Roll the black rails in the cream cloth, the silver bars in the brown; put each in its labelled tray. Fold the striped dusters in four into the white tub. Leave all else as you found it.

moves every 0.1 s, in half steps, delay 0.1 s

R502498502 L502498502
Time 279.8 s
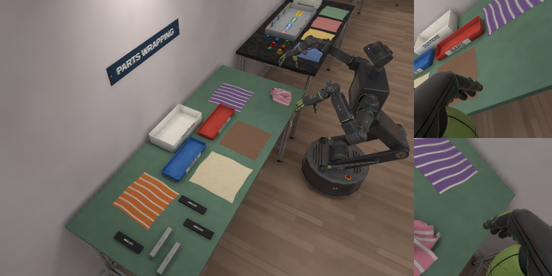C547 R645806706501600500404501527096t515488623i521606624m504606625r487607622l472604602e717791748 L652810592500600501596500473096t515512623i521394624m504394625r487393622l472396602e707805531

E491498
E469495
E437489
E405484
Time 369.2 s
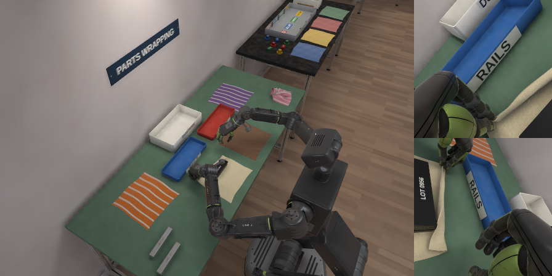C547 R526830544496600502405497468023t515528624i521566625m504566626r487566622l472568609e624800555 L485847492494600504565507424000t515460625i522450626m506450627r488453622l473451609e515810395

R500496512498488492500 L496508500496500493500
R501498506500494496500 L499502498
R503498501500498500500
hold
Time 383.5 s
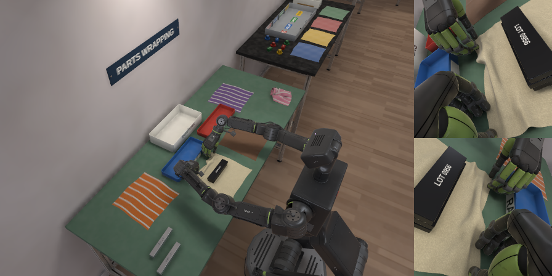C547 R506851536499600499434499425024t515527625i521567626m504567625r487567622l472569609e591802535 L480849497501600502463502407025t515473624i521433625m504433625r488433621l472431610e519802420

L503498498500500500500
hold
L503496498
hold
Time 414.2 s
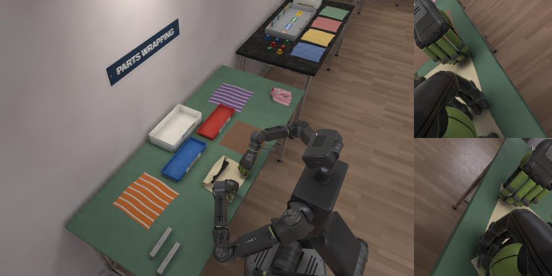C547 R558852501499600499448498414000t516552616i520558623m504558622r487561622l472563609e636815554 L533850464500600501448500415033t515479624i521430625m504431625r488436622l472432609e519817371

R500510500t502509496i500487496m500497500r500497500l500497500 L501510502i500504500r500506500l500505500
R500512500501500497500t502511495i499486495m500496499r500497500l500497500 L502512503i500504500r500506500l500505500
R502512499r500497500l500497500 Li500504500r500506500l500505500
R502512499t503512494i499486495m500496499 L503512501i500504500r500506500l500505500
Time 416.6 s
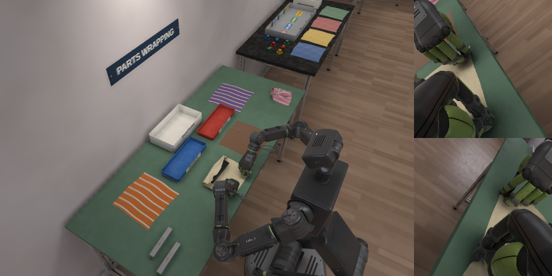C547 R558853500499600499448499414000t513558616i520546622m503551622r487550622l473552609e635815553 L534851466500600502448502415000t511450618i521457623m504442623r487450621l472448610e519818372

Rt506511494
Lt507484492
Rt503485509i502506505m501500503r500497500l500498500
hold
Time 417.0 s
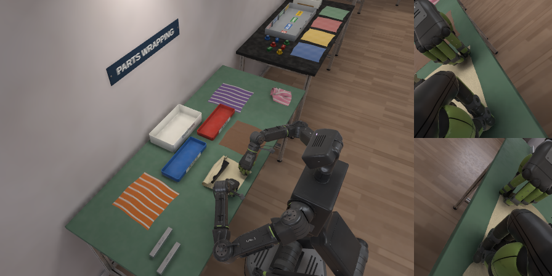C547 R558853500499600499448499414000t512558616i519545621m503551622r487549622l473551609e635815553 L534851466500600502448502415000t511449618i521457623m504443623r487453621l472451610e519818372

Rt503486508i502504503m501499503r500498500
Rt502490506i500499500m501496501 Lt507484491m500506498
Rm501500500
hold
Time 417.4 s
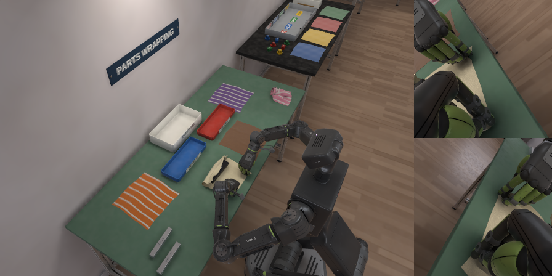C547 R557852500499600499448498414000t514556620i522550626m503548625r487547622l473549609e635815553 L534851466500600502448502415000t511449618i521457623m504443623r487453621l472451610e519818372

Rt501491504
Rt502499499i498490496m501496498
Rt504511493i497483493m501492497 Lt507484492
Rt505519487i496478489m501489495 Lm501505498
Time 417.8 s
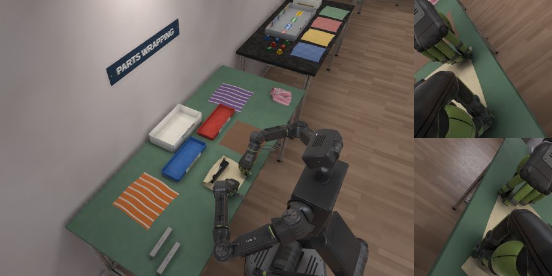C547 R557852500499600499448498414000t514556620i522550626m504549625r487547622l473549609e635815553 L534851465500600502448502415000t512449618i521458623m503444623r487453621l472451610e519818372

Rt505518488
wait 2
Rt506517490i497483491
hold
R503508505 L499502498
R503502505 L499496498
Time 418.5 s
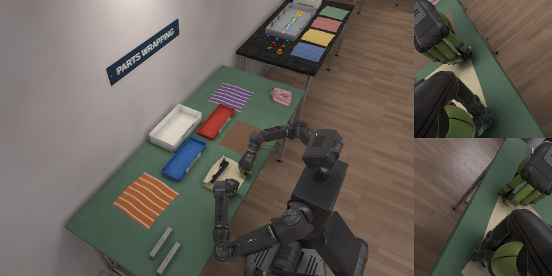C547 R557852500499600499448498414000t513557618i521546624m502547624r487547622l473549609e635815553 L534851465500600502448502415000t512448618i521457623m504443623r487453621l472451610e519818372

R501494506 L497490499497500499500
R500486504 L498482501
R500478500 L500478500t507484491
R499476498 L500478500
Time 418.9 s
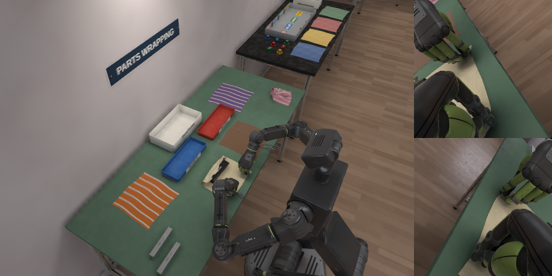C547 R557850501500600499448499415000t513557618i521546624m502547625r487547622l473549609e634814554 L533849466501600501448501415000t512448618i521458623m504443624r487453621l472451610e518816373

R499484498 L500484500
L500492500
Rt503497502i499497499m502500499r500504500l500504500
hold
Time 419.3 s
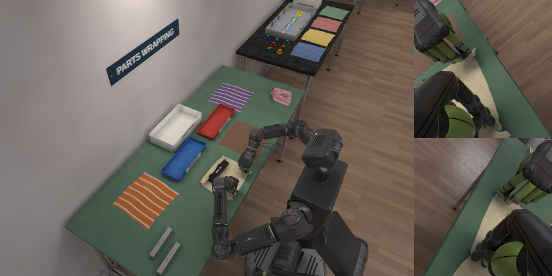C547 R557848501500600499448499414000t513557618i521546624m502547625r487547622l473549609e633813554 L533846466501600501448501415000t512448618i521458623m504443624r487453621l472451610e518815373

Rt503496502i499497499m502500499 Li498510494r500496500l500498500
Rt501494504i499497497m501500500 Lt506486493i499508495l500496500
Rt501491505i500498497 Lt505494497i500504497m500503499
Rt500488505i501500498m500501500 Lt503502501i501499500m500501500
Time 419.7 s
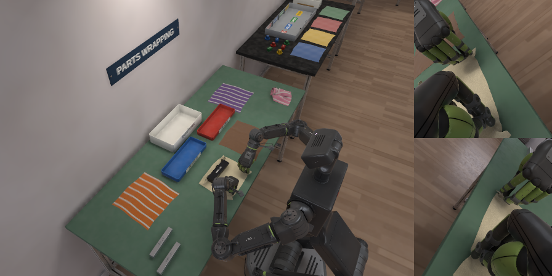C547 R557848501500600499448499414000t514556619i522550625m504549625r487551622l473553609e633813554 L533846466501600501448501415000t512448618i520458622m504443624r487450621l473449609e518815373

Rt499487505i501500500 Lt503510504i502495503m500498501
Rt499487504 Lt501510505i501491504m500502501
Rt498488504i501500501m500500501 Lt501509505m500503501
R501494502501504502500t498486504i501502501m499502501r500502500l500502500 L499494498501496502500t501523504i502480503m500490501r500482501l500485500
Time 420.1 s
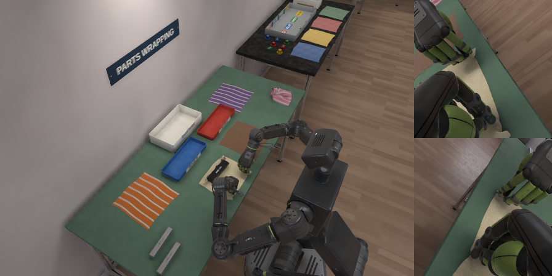C547 R557848501500600499448499414000t514557619i523549624m503549625r487551622l473553609e633813554 L533846466501600501448501415000t511452620i522454624m504442625r487449621l473447610e518815373

R498484508502512503500t497478505i502509503m499510502r500509501l499507500 L492484498502488503500t501524503i503477503m500487500r500483500
R495474515503520505500t497469505i503518503m499516502r500515500l499513500 L485474498503480505500t501520501i501480501r501487500
R493468519501528506500t497466505i502521502m498521503r500517500l500516500 L480468498503474505500t501509500i500490499r500493499l500492499
R491468520502532508500t498476502i500517500m500514500 L478468499504470507500i498496499
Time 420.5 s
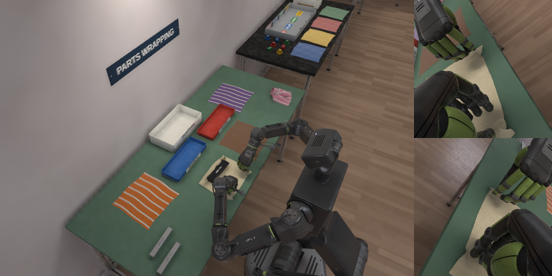C547 R556845503498600501441499419000t513546621i525555626m503555626r487559622l472559609e635812555 L531843466499600502455501410026t512474624i524434627m504431626r487433622l473433610e517814372

R489474521504532507500t501491500i498508499m501507499l501507500 L478474502506468506500l500496500
R486482520502532508500i498503499m501502498 L478482502506466506500t501500501
R485490518502532511500t502500501i498500500m501501500l500502500 L479490504509468506500i499500500
R484496517500532512500i498499500m501501500 L481496507510470505500
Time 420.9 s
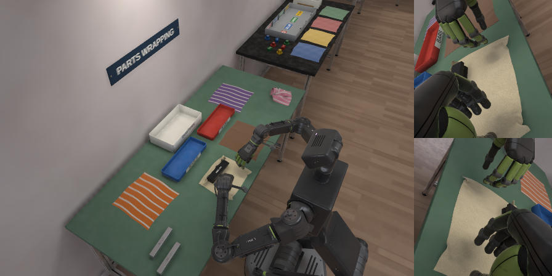C547 R553840508493600504423497436033t512523624i524571626m503570626r487570622l473572610e638810556 L525838466494600505478503402032t513477624i522430626m504430626r487429621l473427609e517812369

R485500514498530513500 L479498508512468504500t501499500i499501499
R483500515498530513500t501501500 L479500508513468506500
R483500515498530513500i499500500 L479500508513470506500t501500500
R483500515498532513500 L479500508512470504500
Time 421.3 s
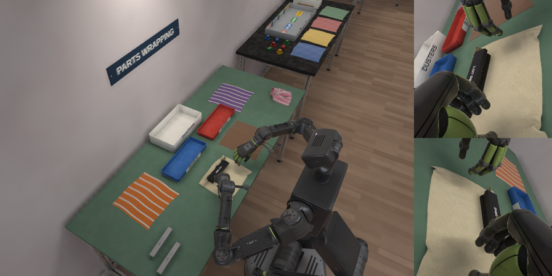C547 R549839511485599506411489456032t513523624i522570626m504570626r487570622l472573610e641811556 L520838468488599511502512401031t514476624i521431625m504430626r487429621l473427609e519814366

R483500515499532514500t501500500m500500499 L480500510512470504500
R482500513499530514500 L480500510512468504500
R482502513498530513500 L478502511513468506500
R481502514498532513500 L478502511513470506500
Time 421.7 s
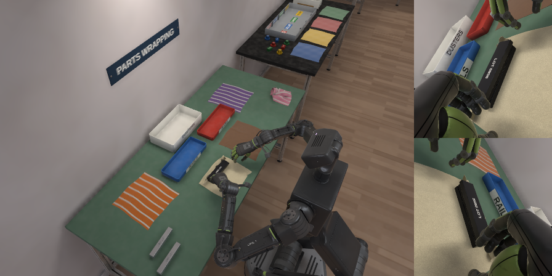C547 R544840515476597509405479479032t514523624i522570626m504570625r487570622l472573610e642815554 L515838471482597517525521405031t515476624i521431625m504430626r487429621l473427609e520818367

R481502514498532513500 L478502511512470504500
R481504514499530514500 L478504511512468504500
R480506513499530514500 L480504513512468504500
R480506513498530513500 L478504514513470506500
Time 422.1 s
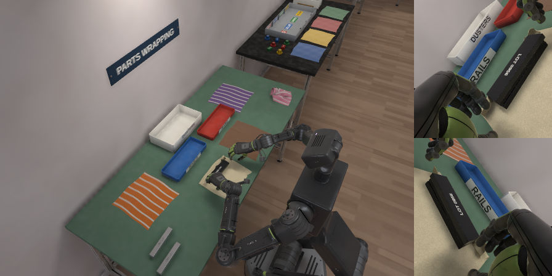C547 R539841519470594514405469502032t515523624i522570626m504570625r487570622l472573610e640821551 L509839474474594521546531417031t515476624i521431625m504430626r487429621l473427609e523824370

R480506513498532513500 L478508514511470507500e511524529
R481506511500528512500 L481508511509472504500
R485506507501520509500 L486504508508480502500
R493504504500512504500 L491502505505488504500
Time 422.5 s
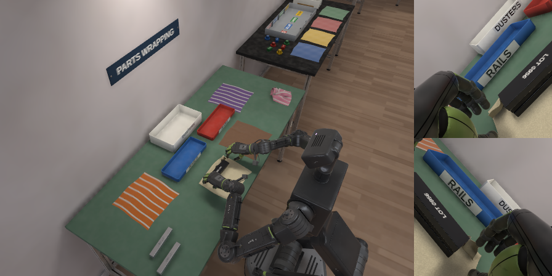C547 R534842522465591520411460524032t515523624i522570626m504570625r487570622l472573610e636829546 L504840477466592522562539432031t515476624i521431625m504430626r487429621l473427609e525830376

hold
hold
R501498497
hold
R494498501498500497500 L498498504498500497500
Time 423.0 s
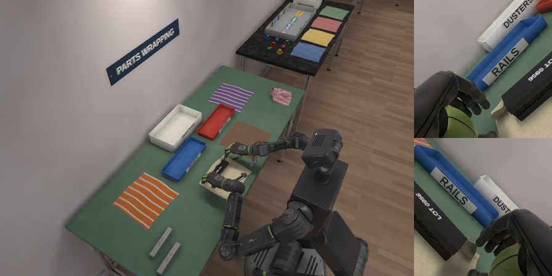C547 R533843523464591522413459528032t515523624i522570626m504570625r487570622l472573610e634831544 L503841478464590522565542436031t515476624i521431625m504430626r487429621l473427609e526831378

R485498507495502491500 L489498509495498491500
R477498512492502486500e465482505 L480498517492498484500
R469498514486502481500 L471500522489498478500
R469496514484504477500 L471500522487498475500
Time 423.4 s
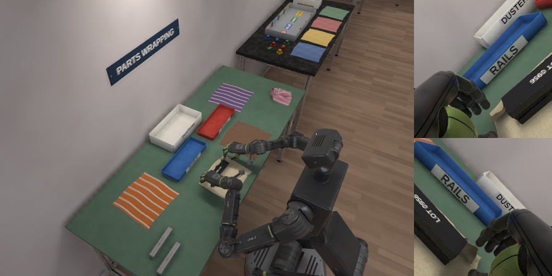C547 R530843524470593519411465531032t515523624i522570626m504570625r487570622l472573610e630829545 L501841480470594518568535435031t515476624i521431625m504430626r487429621l473427609e524830382

R473496509485504476500 L478502518485496476500
R483498506489502481500 L486502511489498481500
R492502502494500490500 L494504506494500490500
R498508501497500495500 L499508503497500495500
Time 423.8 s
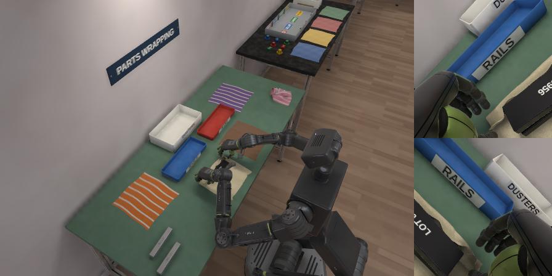C547 R525844526487599509408484536032t515523624i522570626m504570625r487570622l472573610e620824544 L496842484486599508574516434031t515476624i521431625m504430626r487429621l473427609e522826391

R498512501498500497500 L498512501497500495500
R498518501498500497500 L498518501
R498520501498500497500 L498522501498500497500
R500520500498500497500 L500520500498498497500
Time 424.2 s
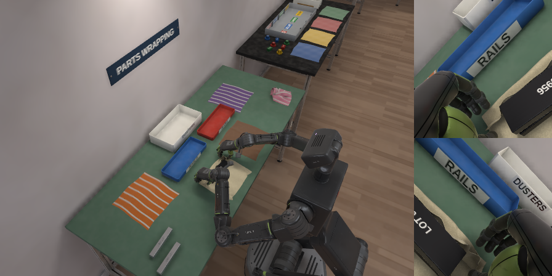C547 R524847527490599506407489536032t515523624i522570626m504570625r487570622l472573610e619825543 L495846484490599506574511434031t515476624i521431625m504430626r487429621l473427609e522826392

R502514499498500497500 L500514500498500497500
R502508499 L502508499
hold
hold
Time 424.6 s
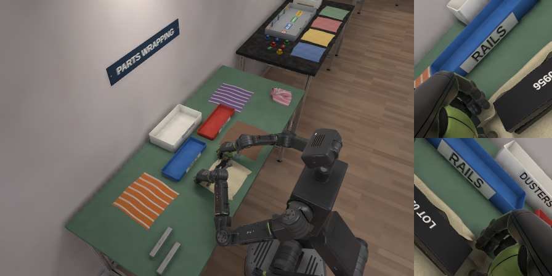C547 R524851527493600505407491536032t515523624i522570626m504570625r487570622l472573610e619826543 L495849484493600504574508434031t515476624i521431625m504430626r487429621l473427609e522827392

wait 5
Rt500505500i499493499m500495500r500494500l500495500 Lt500495500i500504500m500506500r500504500l500504500
hold
Ri500493499r500494500l500495500 Lt500495500i500504500m500506500r500504500l500505500
Rt500504500i500495500m500495500r500494500l500494500 Lt500496500i500504500m500506499r500504500l500505500
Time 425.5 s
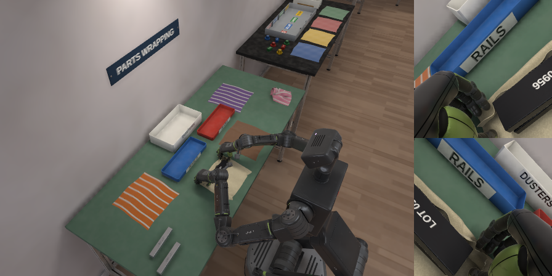C547 R524851527493600505407491536024t515527624i521565625m504567625r487566622l472569610e619826543 L495849484493600504574508434024t515473624i521433625m504434626r487432621l473430609e522827392

Rt500504500m500495500r500494500l500494500 Lt500496500i500504500m500506499r500504500l500505500
Rt500504500i500496500m500495500r500494500l500494500 Lt500496500i500504500m500506500r500504500l500506500
Rt500504500i500495500m500495500r500494500l500494500 Lt500496500i500504500m500505500r500504500l500506500
Rt500504500m500495500r500494500l500494500 Lt500496500i500504500m500505500r500504500l500506500
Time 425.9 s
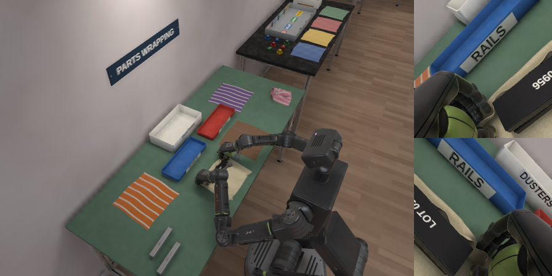C547 R524851527493600505407491536014t515531624i521560625m504561625r487559622l472562610e619826543 L495849484493600504574508434014t515468624i521438625m504441625r487437621l473436609e522827392

Rt500504500i500496500m500495500r500494500l501494500 Lt500496500i500504500m500505500r500504500l500506500
Rt500505500i500495500m500495500r500494499l501494500 Lt500495500i500504500m500505500r500504500l500506500
Rt500505500i500495500m500495500r500494499l500494500 Lt500495500i500505500r500504500l500505500
Rt500505500i500495500m500495500r500495500l500494499 Lt500495500i500505500r500504500
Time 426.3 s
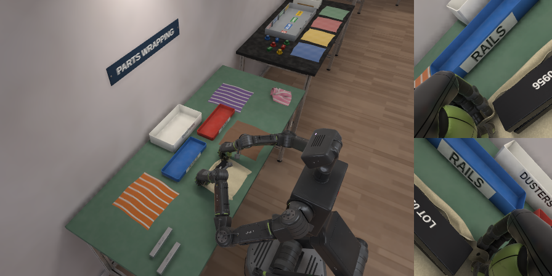C547 R524851527493600505407491536004t515536624i521555625m504556625r487552622l472555610e619826543 L495849484493600504574508434004t515464624i521443625m504447625r487442621l473444610e522827392

Rt500505500i500495499m500495500 Lt500495500i500505500m500505500r500504500l500505500
Rt500505500i500494499m500494500 Lt500495500i500505500r500505500l500505500
Rt500507500l500499500 Lt500494500i500506499r500505500
Rt500508499 Lt500493499i499507498r500505500
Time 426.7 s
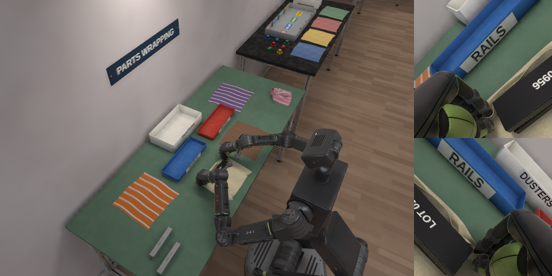C547 R524851527493600505407491536000t515539625i521552626m504550626r487547622l472549609e619826543 L495849484493600504574508434000t515460625i522447626m503451626r487447621l472449610e522827392

Rt501509497m501497498 Lt500492497i499505498m501503498r500505500
Rt502516494i498490496m501494497 Lt501485495i498510497m501505498
Rt502523492i498486495m501493497 Lt502478492i498514495m501507497
Rt503524492m501493497 Lt502477492
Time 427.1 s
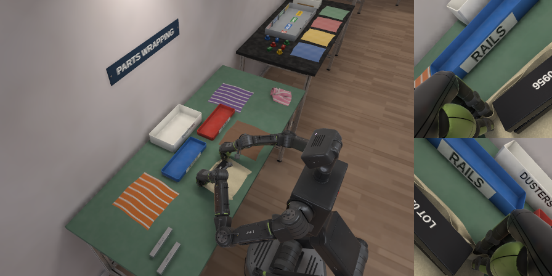C547 R524851527493600505407491536000t514540626i522551626m504549626r487547622l472549609e619826543 L495849484493600504574508434000t515459625i521448626m504452626r487453622l473451610e522827392

hold
hold
Lm501505497
hold
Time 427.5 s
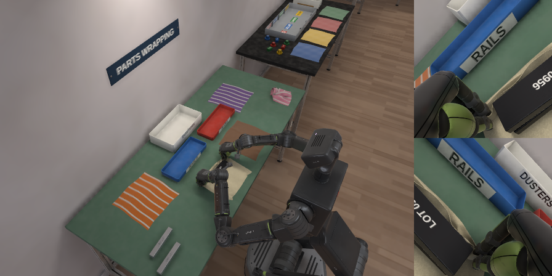C547 R524851527493600505407491536000t514541626i522550625m505549627r487547622l472549609e619826543 L495849485493600504574508434000t514457625i520447626m503453626r487453621l473451610e522827392

L501498497
hold
hold
hold
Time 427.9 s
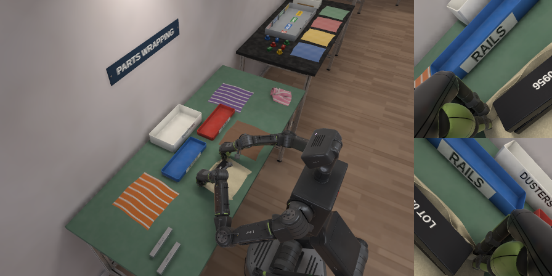C547 R524851527493600505407491536000t514541626i522550625m505549627r487547622l472549609e619826543 L495849484493600504574508434000t513457625i520447626m503452626r487453621l473451610e522827392

hold
hold
hold
hold
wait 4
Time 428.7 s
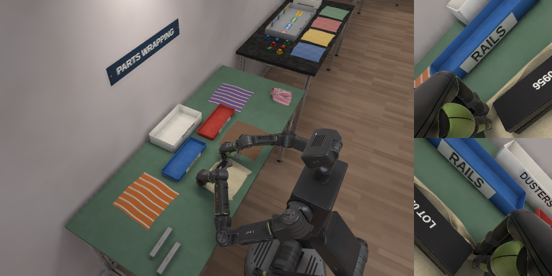C547 R524851527493600505407491536000t514541626i522550625m505549627r487547622l472549609e619826543 L495849484493600504574508434000t513457625i520447626m503451627r487453621l473451610e522827392

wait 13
R498490501 L498490501
R497482502501500502500 L494480501501498502500
R498474504500500504500 L494472501504498502500
R498468504501500506500 L496470500503500505500
R500466504503500505500 L495466499503500505500
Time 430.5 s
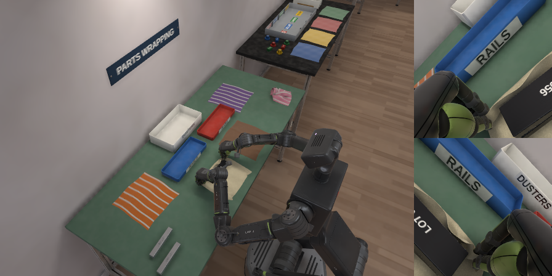C547 R523848528491599505407490536000t514541626i522550625m505549627r487547622l472549609e618825543 L494846485492600505575510434000t513457625i520447626m503451627r487453621l473451610e522826393

R504468502503500505500 L498466497504500507500
R508468498506500510500 L503466493506500510500e494490490
R513466494510498513500 L509464492508502514500e494492483
R518466491511496514500 L513464487509504515500
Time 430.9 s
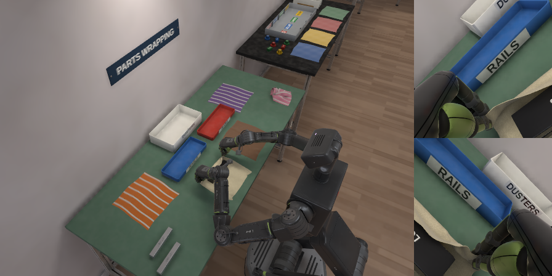C547 R523841529486599508408484536000t514541626i522550625m505549627r487547622l472549609e619823544 L493839485486599509574516435000t513457625i520447626m503451627r487453621l473451610e520824392

R523472491510496517500 L517470485509504518500
R525484487510496517500 L521482485509504518500
R525496487512496516500 L524496485509504518500
R528508485512496516500e540512504 L525506483509504518500
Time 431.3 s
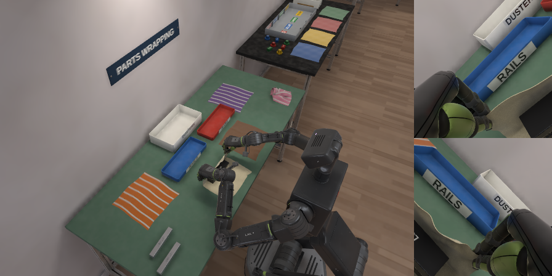C547 R527835527473595516410470531000t514541626i522550625m505549627r487547622l472549609e625824546 L496833482474595516569530434000t513457625i520447626m503451627r487453621l473451610e521824387

R531514481512496516500t503524491e543514502 L528514481510504517500
R529516482511498514500 L528516481509504515500
R526518484508498514500 L526518484507502515500
R522522486507498512500 L520522487506500513500
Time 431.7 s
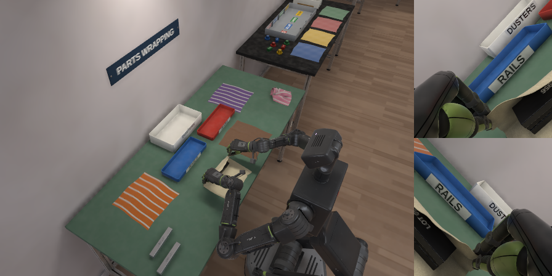C547 R533838524462590523414457525000t514541626i522550625m505549627r487547622l472549609e634828546 L501835479462589524562544435000t513457625i520447626m503451627r487453621l473451610e524829379

R519524489505500509500m500493496 L519524489505500509500
R514522492504500507500 L514520492503500505500
R509514492 L509514495502500503500
R507506496501500502500 L505506497
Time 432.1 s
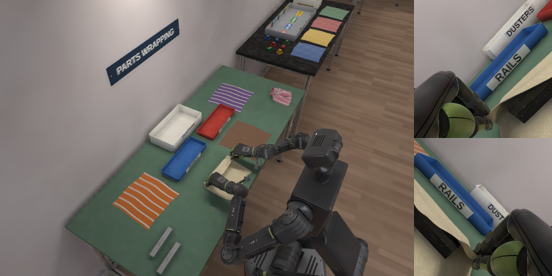C547 R537842521455585527417449523000t514541626i522550625m505549627r487547622l472549609e641832545 L505840477456586527559550437000t513457625i520447626m503451627r487453621l473451610e528833375

hold
hold
hold
hold
hold
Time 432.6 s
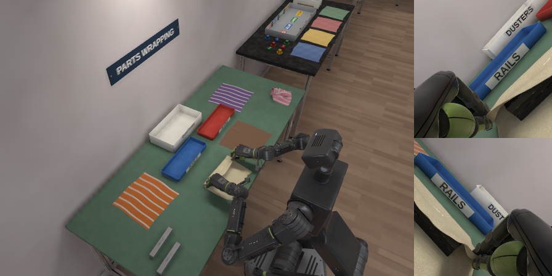C547 R537843521455585527417449522000t514541626i522550625m504549627r487547622l472549609e642832544 L505841476455585527558551437000t513457625i520447626m503451627r487453621l473451610e529834374

hold
hold
hold
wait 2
R502502499 L502502499
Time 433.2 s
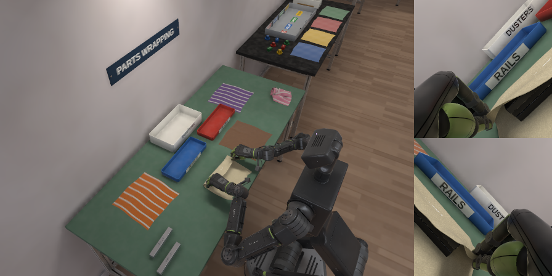C547 R537843521455585527417449522000t514541626i522550625m504549627r487547622l472549609e642832544 L505841476455585527558551437000t513457625i520447626m503451627r487453621l473451610e529834374

R502506499 L502506499501500502500
R501510497 L503512498
R502514496 L505514497
R504514495502500499500 L504514500
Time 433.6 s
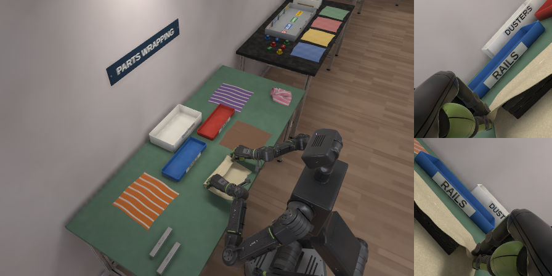C547 R537845521455585527417449522000t514541626i522550625m504549627r487547622l472549609e642833544 L505844476455585527558551437000t513457625i520447626m503451627r487453621l473451610e529835373

R502512496 L504514500
R502510499 L503510498500502500500
R503508498 L503506498
hold
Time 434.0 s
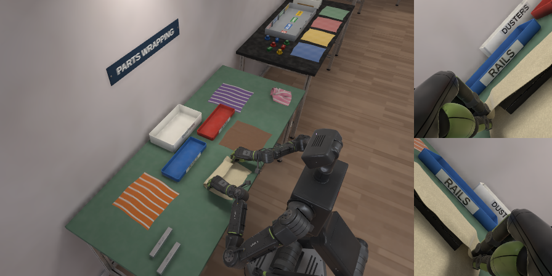C547 R538848520455585528417449522000t514541626i522550625m504549627r487547622l472549609e643834543 L506847476455585528557551436000t513457625i520447626m503451627r487453621l473451610e531836372

L502500499
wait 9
L501498497
R503498501499502498500t502514495i498495498m500500498r500506501l499506501 L501498497499500498500t503488496i500507498m501500498r500494501l498494501
R503496501498502497500t501495499i499511501m499512499r500514501l498515502 L502498496t502508499i501491500m500486500r499486501l497484501
R503496501t501480499i500523500m499523499r500522500l500526500 L502496496499498498500t502522499i501481500m500477499r499475501l498475500
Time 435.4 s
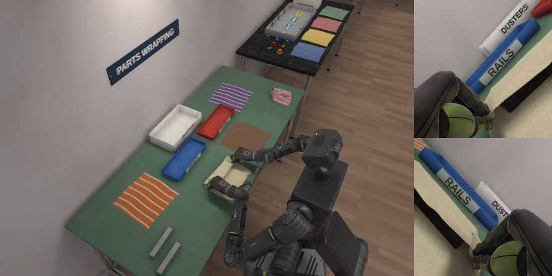C547 R538848520455585528417449523000t514541626i522550625m504549626r487548622l472550609e643834543 L506847476456585528558551436000t513457625i520447626m504451627r487452622l472450610e531836372

R503496501499500498500t502476499i500523500m500519500r500523500 L501496497498498497500t502526499i500479499m500475500r500480500l501480499
R504494500499498498500i500518499m500516500r500514499 Li500483499m501485499r502489499
Rt500492499i499507499r500508499l501506499 L502496499t500508500i500493499r501493499l502493499
R501496497500500500500
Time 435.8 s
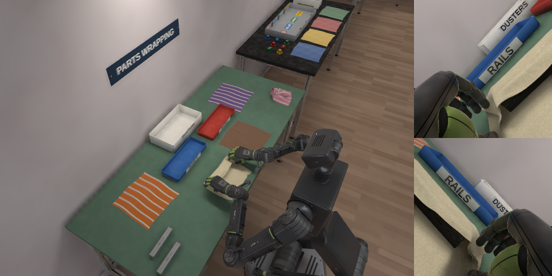C547 R538848521457586527416451523037t515520625i521573626m504571626r487573622l472575609e643834543 L506847476457586526559549436039t515480624i521427626m504425626r487429622l472426610e530836373

hold
hold
R503496498 L502496496
R513488499500496496500 L507488489496504498500e489484490
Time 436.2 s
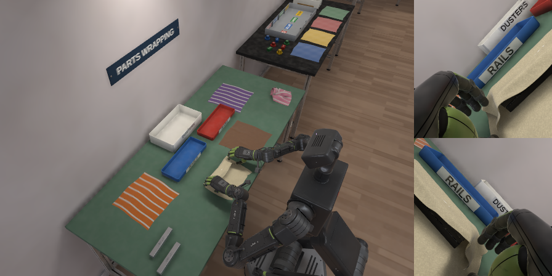C547 R538848521457586527416451523042t515518624i521575625m504575625r487576622l472577609e643834543 L506846476457586526559549436042t515482625i521425625m505425625r487425622l473422609e530836373

R525480499499492491500 L511480479491508494500
R530476496499486487500 L518478475489514493500
R530480491500480484500 L520480476486520492500
R524486490500474484500 L522486482484526493500
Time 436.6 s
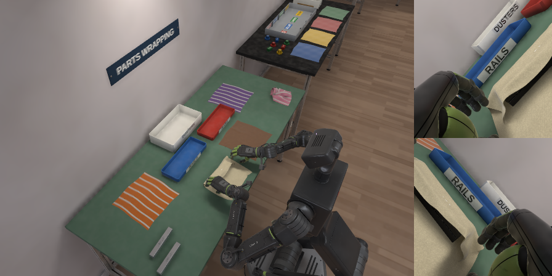C547 R544844520462590523411458516042t515518624i521575625m504575625r487576622l472577609e645829547 L509843471463590523556542428042t515481625i521425625m505425625r487425622l473422609e528831369

R519492486500470484500 L520490487484530493500
R517494485501470483500 L520494490486532492500
R515494486501470483500e501456521 L521494492486532492500
R511494487501468483500 L519496493484530493500
